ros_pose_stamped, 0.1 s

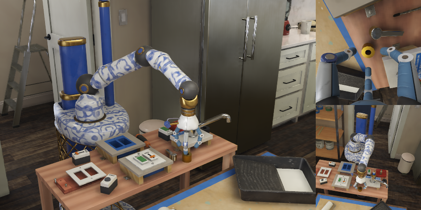R 571 254 66, -2 0 -100, -78 63 1, 65, tips 0 -40 147, 35 20 146, -35 20 146. Base. Camera 1725 -484 787, -83 43 -36, 46 89 -1
pose: {position: {x: 0.5715, y: 0.2543, z: 0.0662}, orientation: {x: 0.430, y: -0.903, z: -0.003, w: 0.007}}
gripper: {position: 0.0646}
thumb: {thumb_x: 0.0000, thumb_y: -0.0404, thumb_z: 0.1466}
index: {index_x: 0.0347, index_y: 0.0204, index_z: 0.1465}
middle: {middle_x: -0.0351, middle_y: 0.0199, middle_z: 0.1464}
base: {forward: 0.0000, left: 0.0000, turn_left: 0.000}

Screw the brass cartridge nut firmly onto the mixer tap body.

pose: {position: {x: 0.5714, y: 0.2544, z: 0.0646}, orientation: {x: 0.430, y: -0.903, z: -0.003, w: 0.007}}
gripper: {position: 0.0625}
thumb: {thumb_x: 0.0000, thumb_y: -0.0378, thumb_z: 0.1466}
index: {index_x: 0.0328, index_y: 0.0189, index_z: 0.1464}
middle: {middle_x: -0.0332, middle_y: 0.0189, middle_z: 0.1463}
base: {forward: -0.0001, left: -0.0001, turn_left: 0.000}
